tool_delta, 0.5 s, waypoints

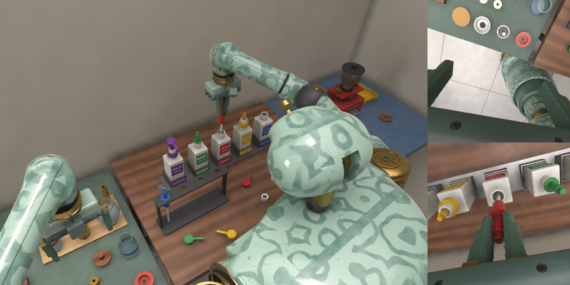R 41 733 892, 0 100 0, -85 0 -52, 13. L -274 664 362, 0 100 0, 79 0 61, 110. Base. Camera 993, 1 71 71, 100 -2 0

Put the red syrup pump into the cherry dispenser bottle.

R500499570500500501495 L500500500500500499500 B500500500
